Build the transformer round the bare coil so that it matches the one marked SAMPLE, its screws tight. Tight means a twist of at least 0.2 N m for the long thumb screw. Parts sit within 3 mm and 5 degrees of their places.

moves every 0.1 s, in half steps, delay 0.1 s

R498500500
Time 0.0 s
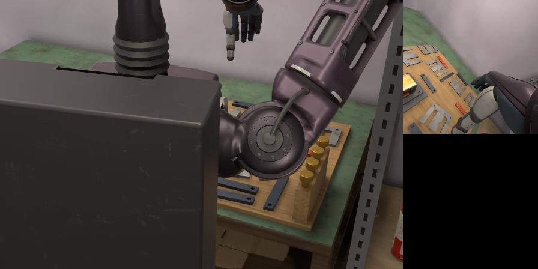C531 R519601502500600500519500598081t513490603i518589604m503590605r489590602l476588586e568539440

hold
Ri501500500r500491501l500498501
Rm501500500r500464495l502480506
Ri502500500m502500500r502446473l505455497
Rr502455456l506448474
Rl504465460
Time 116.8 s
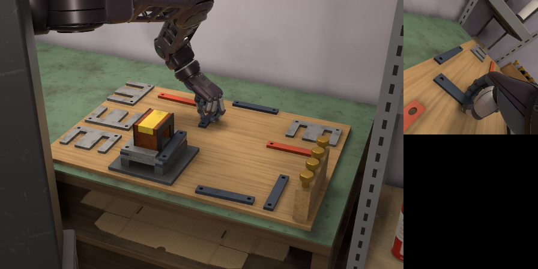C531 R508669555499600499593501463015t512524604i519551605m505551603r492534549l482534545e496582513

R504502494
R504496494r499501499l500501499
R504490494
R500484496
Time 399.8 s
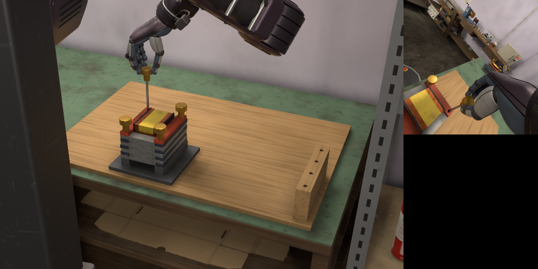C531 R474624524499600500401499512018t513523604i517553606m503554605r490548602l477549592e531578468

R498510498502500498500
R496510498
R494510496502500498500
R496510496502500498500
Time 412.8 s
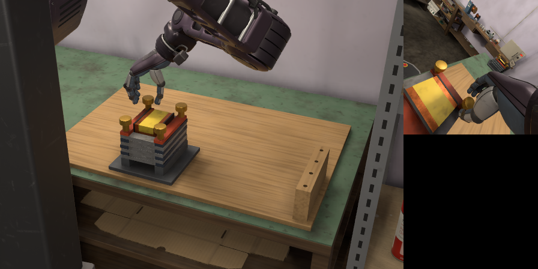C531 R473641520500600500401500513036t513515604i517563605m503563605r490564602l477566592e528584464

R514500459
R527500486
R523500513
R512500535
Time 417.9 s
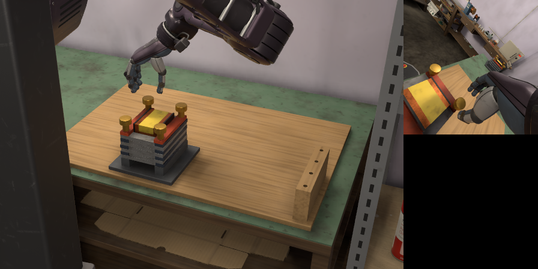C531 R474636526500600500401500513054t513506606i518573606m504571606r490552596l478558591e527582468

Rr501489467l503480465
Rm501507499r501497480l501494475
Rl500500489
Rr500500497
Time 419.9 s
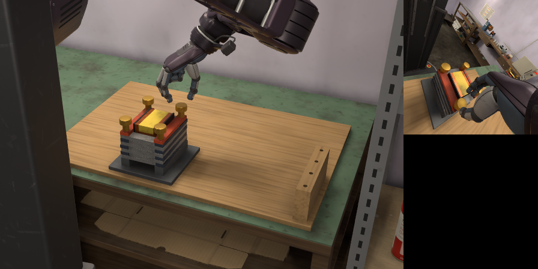C531 R492636518500600500401500486034t513517604i520563605m505563605r492534556l482533550e536575464

R498512498t501509499i500495500m500496500r500500498l500500498
R498520498t500502500i500499500m500499500r500500499l500500499
R500524500t500507499i500497500m500496500r500500499l500500499
R498520500t499496501i500501501m500500501r500500501l500500501
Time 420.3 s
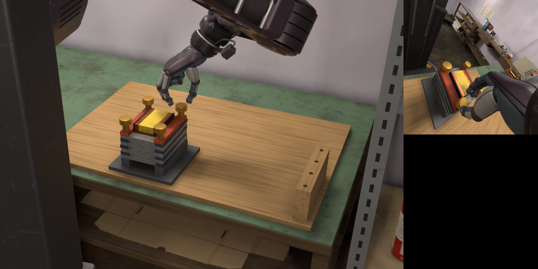C531 R493639517500600500401500486027t513521604i520561605m505561605r492534555l482533549e535577464

R498514498
Rt500495500i500501500
R498502498m500501500
Rt500499500
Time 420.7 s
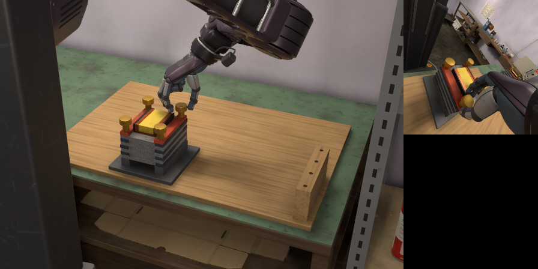C531 R493642517500600500401500486030t512518605i520561606m505560606r492534555l482533550e534578464

hold
Rt500505500i500495500m500494500
hold
Rt500505500
Rt500504500i500495500m500494500
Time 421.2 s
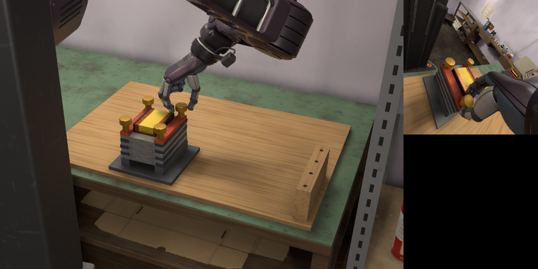C531 R493642517500600500401500486024t513520604i520557605m505556606r492534556l482533550e534578464

Rt500499500i500495500m500494500
Ri500495500m500499500
Rt500507498i500498499m500496498
Rt502522493i499492497m499490495r500500498l501500498
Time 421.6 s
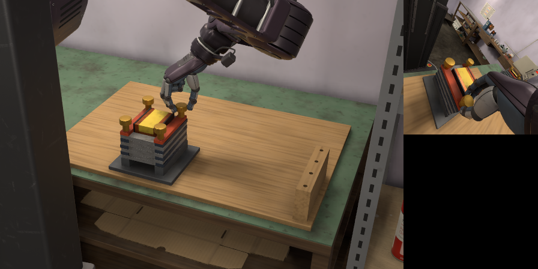C531 R492642517500600500401500486021t513519605i520553606m505553606r492534556l482533550e534578464

Rt504533486i498487494m499484492
Rt503527491i498489496m499487494r500500497
Rt502525491i498489496l501500498
Rr500500498
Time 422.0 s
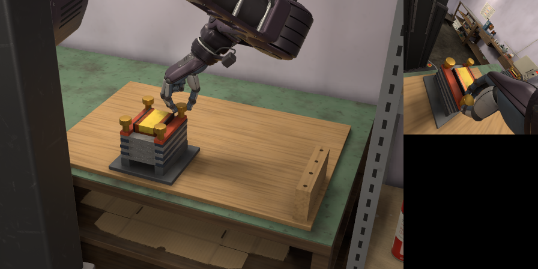C531 R493642517500600500401500486017t513523604i520553605m504553605r492534553l482533548e534578464

Rr500500498l500500498
Rr500500498l500500498
hold
Rr500500498l500500498
hold
hold
R496498500r500501498l500501499
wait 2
R496498500500538500500t503530488i498486495m500485493r500501499l500501499
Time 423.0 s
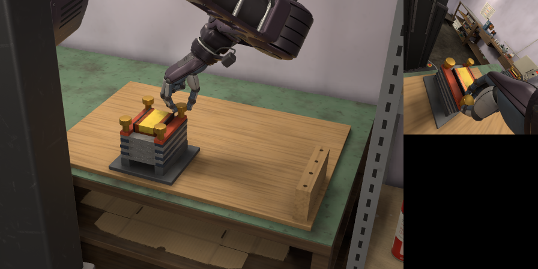C531 R493642517500600500401500486017t513523604i520553605m504553605r492534548l482534544e534578464

R496500500500578500500t503533485i498484494m500483492
R496500498502594500500t503534483m500483491
R496500498502592500500t503531486i498486494m500485492r499501499
R496498500500578500500t505534484i497485494m500482491
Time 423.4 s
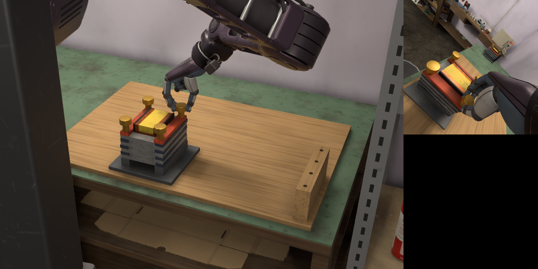C531 R493642517501600500411501546016t511523604i521551605m505553605r492535547l482535543e541578452

R496498500500562502500
R496498500500554500500r500501500
R496500498500550500500
R496500498500550500500
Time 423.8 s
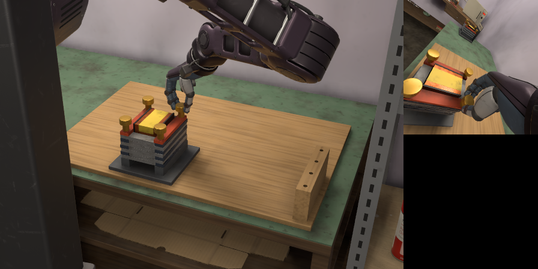C531 R493642517500600500438500578016t510523604i521551605m506553606r491536547l482535543e541581445

R496500498500552498500
R496500498500552498500
R496498498500552500500t509534484
R496498498500552500500
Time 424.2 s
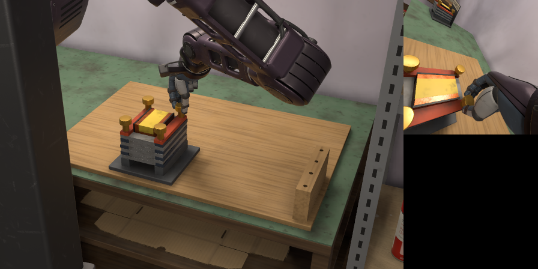C531 R493642517499600500470500596016t509524604i521551605m506554606r491536547l482535543e537588440

R496498498500552498500
R496498498500552498500
R496500498500552498500
R496498498498554498500e456532499
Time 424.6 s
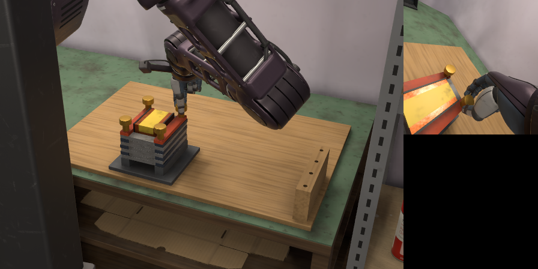C531 R493642518500600501508499600016t510524604i521551605m506553606r491536547l482535543e528596437

R496498498498550500500t509534483i496484493m498481489
R496500498498530500500
R494498496500512498500
R494498496
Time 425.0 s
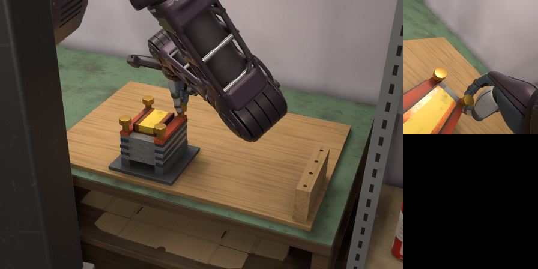C531 R493642518500600501531500595016t510524604i520552605m510554605r491536547l482535543e522599437

Rt511534483i497484493m494480490
R494498496498500500500
R494498498498510500500
R494498498498520500500
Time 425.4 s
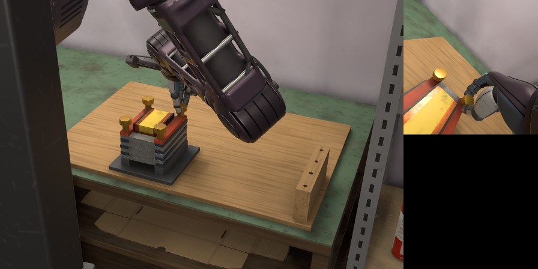C531 R493642518500600501533500595016t511524604i521552605m509554606r491536547l482535543e522600437

R486492505502524500500e434536492
R490494505502528500500t511534483m496479489e350566465
R494496500500538500500e300562465
R494498496496544498500t507535484i497486494m498482491e318532488
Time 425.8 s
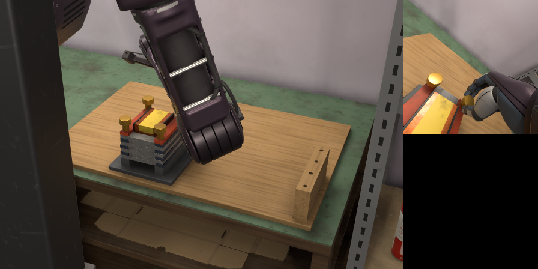C531 R493642518499600501554499584015t513523604i520551605m502551605r491536547l482535543e496610432

R494500498496530498500
Rt502533484i497482492e462502504
hold
Ri496484493
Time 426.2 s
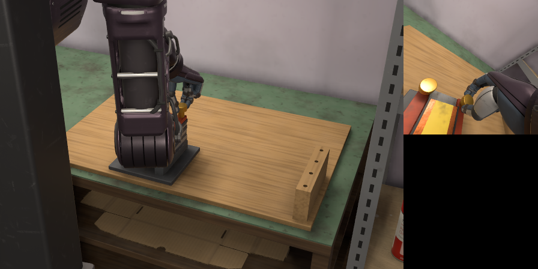C531 R493642517500600501565500576016t511524604i522551605m510554605r491536547l482535543e483612433

Rt502525491i496489496m496486494
R492496500t501507498i498497499m498496499
Rt501499500i501501500m501501500
R494494498t502497500i501503500m502503500
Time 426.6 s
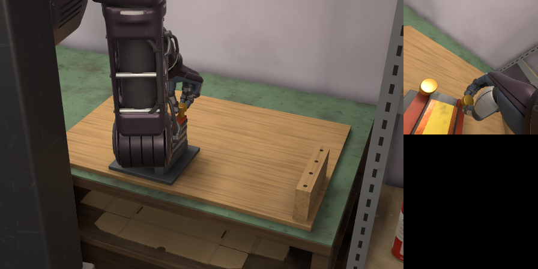C531 R493642518500600500565500576019t510523604i522552605m509555606r491536547l482535543e482612433

R494494498t502495500i501505500m502504499e490500501
R494494498t502490500i500512500m499509499r500500503l500500502e486500501
R496494500t501493500i498510500m498509499r500498505l500498504e484500501
R498488500i498506500m496506499r500497505l500499503e474498503
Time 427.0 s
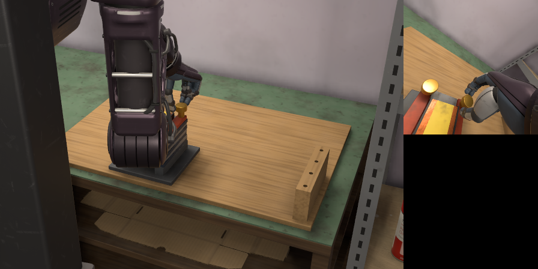C531 R492640517500600500565500576032t512516604i522560605m510562605r491536548l481535544e481612433

R498482500t500499500m496500500r500498504l501498504e462496506
R496480500t500501500r500501503l501499503e457496508
R498480500r500501503l501499503e463496508
Rr500500502e478498505
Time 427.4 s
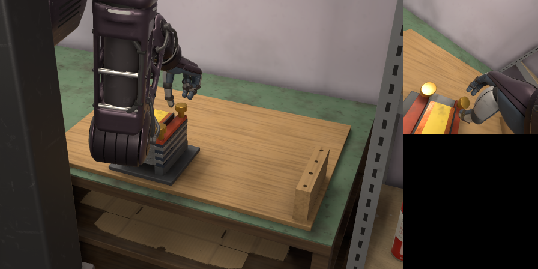C531 R492636517499600500564500576037t512515604i520564605m506564605r492535554l482533549e472611434

Rl500500501
hold
hold
hold
hold
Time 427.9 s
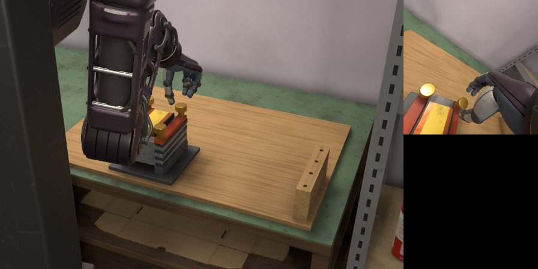C531 R492636517500600500564500576036t512515604i520564605m505564605r492534555l482533550e471611434

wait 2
R500500502500488500500e526502493
R500500502500472500500t501507499i499497500m500497499e557506487
R500500500500450500500t500502500m500497500
R500502500500430500500t501509499i499496500m500496499r500500499e607500478
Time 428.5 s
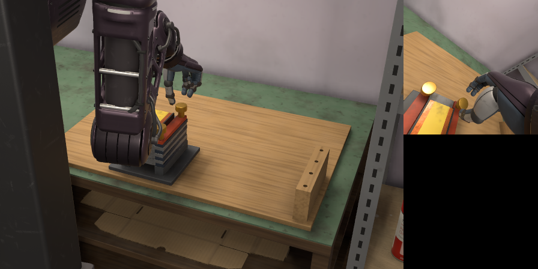C531 R492636517500600500553500585032t513518604i520562605m505563605r492534555l482533550e481611432

R498502500500418500500t500499500i500501500m500501500r500500501e635488482
R498502498500412502500i501500500m500500501
R498500498500412502500t499496501r500500501
R498500500500410502500
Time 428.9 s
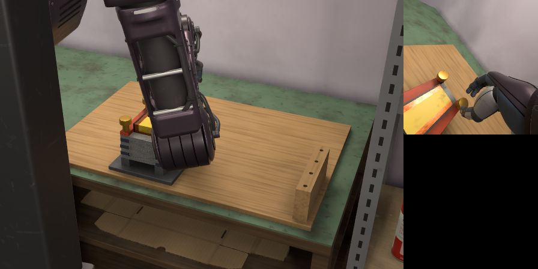C531 R493636517501600500496500600030t513519604i520561605m505562605r492534556l482533550e507607430

R498500502500410502500
R500500502500412502500i499500500
R500500502500412502500
R498500500500412502500e557450557
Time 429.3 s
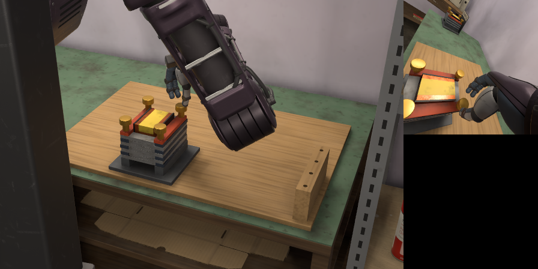C531 R493637517501600500437501577031t512517605i520561605m505561606r492534556l482533550e524598438

R498498500500410502500e556440569
R498498502500412502500e548434579
R500502502500416502500e531438580
R500506500500424502500e514446575
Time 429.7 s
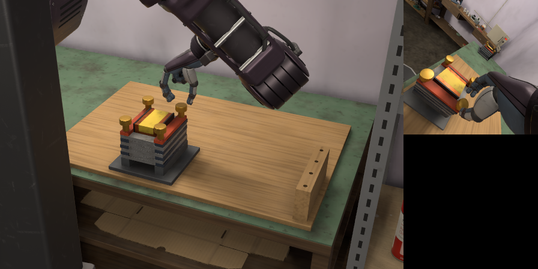C531 R492637517500600500405500531031t512517605i519561605m505561606r492534556l482533550e532589449

R500512500498444500500e501462558
R498518500500464500500e494478540
R498520500500482500500e495490522
R498514500e497496510
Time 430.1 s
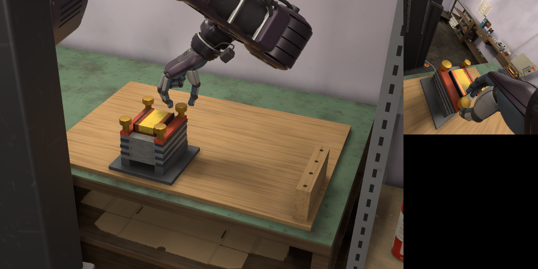C531 R493640517500600500401500487031t512517605i519561605m505561606r492534556l482533550e533580463

R498508498e500498504
hold
hold
hold
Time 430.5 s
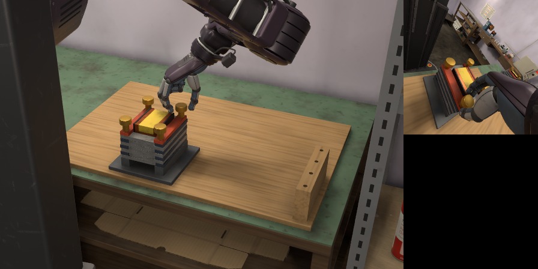C531 R493642517500600500401500486031t512517605i519561605m505561606r492534556l482533550e533580463

Rt500506500i500496501m500494500
hold
Ri500495500m500494500
Rt500500499i500493500m500494500
Ri500493499m500494499
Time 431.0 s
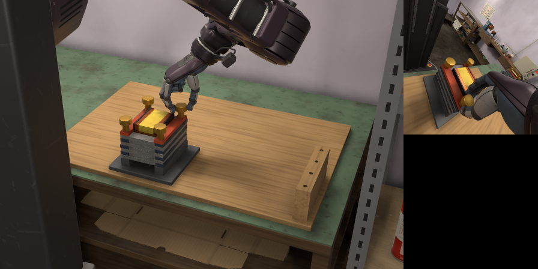C531 R493642517500600500401500486022t512521605i519557606m505555606r492534556l482533550e533580463

Ri500494499m500499499
Rt501507499m500496498r500500499
Rt502522494i499491497m499490496r500500498l500500498
Rt503528490i498488495m499487494r500500497l501500498
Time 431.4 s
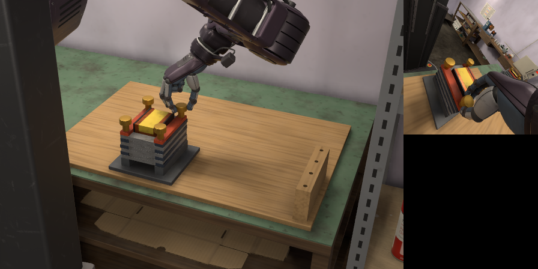C531 R492642517500600500401500486020t512521604i520552606m506553605r492534555l482533550e533580463

Rm499487494
Ri498487495m500486494r500500498l501501498
Rt502525491r500500498
Rr500500498l500500498
Rr500500498l500500498
Rt503529488i497486495m498485493r500500498
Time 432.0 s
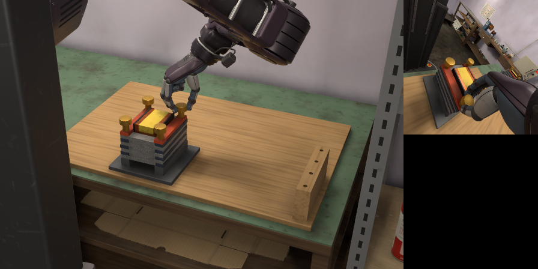C531 R493642517500600500401500486017t513523604i521552605m506553605r492534551l482533545e533580463

Rt503532486i497484494m498483492r500500498l500500498
Rt504535484i496482493m498482491r500500498l500501498
R498498498t503528489i497486495m499485493r500501498
Rt502527489i497487495m498486493r500501498
R498498498t502525490m498487494l500501499
Ri498487495r500501499
hold
R496498498500506500500
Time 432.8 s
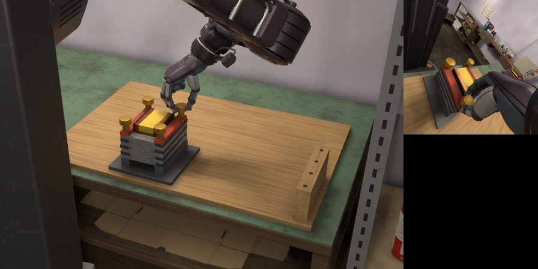C531 R493642517500600500401500486017t512523604i520552605m505553606r492535548l482535543e533580463

R496498498500540500500
R498498498500574500500
R498498498500592498500
R498498500500592498500
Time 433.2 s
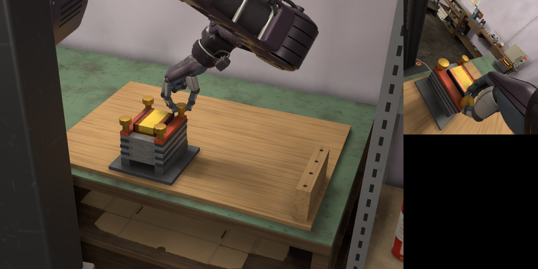C531 R493642517500600499402500522017t509523604i520551605m505553606r492535547l482535543e538580454

R498498500502578500500t509528489i498487495m499483492r499501499
R500498500502562500500t511531486i498486494m499481491
R500498500502554500500t512534484i497484493m500480490
R498498500500552500500
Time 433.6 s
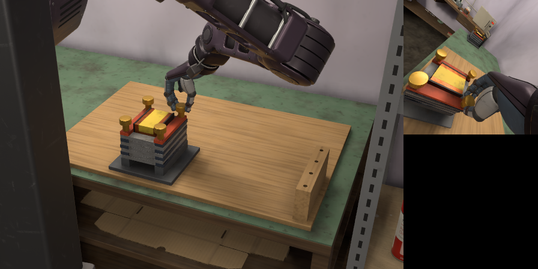C531 R493642517500600500427500569014t507524603i521550605m501551605r491536547l482535543e540582445

R496498498500552500500i495483492
R496498500500550500500i496482492
R498498500500538500500
R498498498500526498500
